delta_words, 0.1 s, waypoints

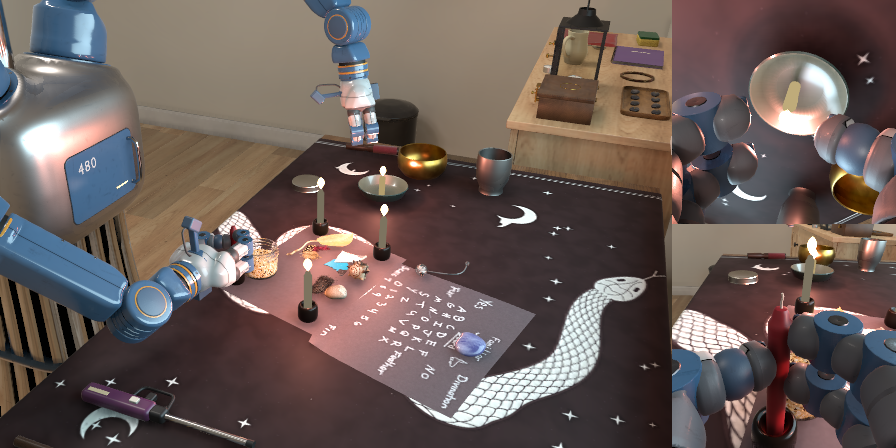R -155 564 970, 48 0 88, 88 -1 -48, 3, tips 0 -15 107, 17 11 110, -14 10 111. L 61 508 1316, 15 97 -18, -14 21 97, 30, tips 0 27 108, 15 -25 109, -15 -26 110. Camera 640, 1 48 88, 100 -2 0

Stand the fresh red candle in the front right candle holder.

R left 1 down 13 tipnear 1 tipleft 1 close 3t500511491i498489492m498489490 L right 1 down 1 near 1 tipleft 1 close 1t500500500i500500500m500500500
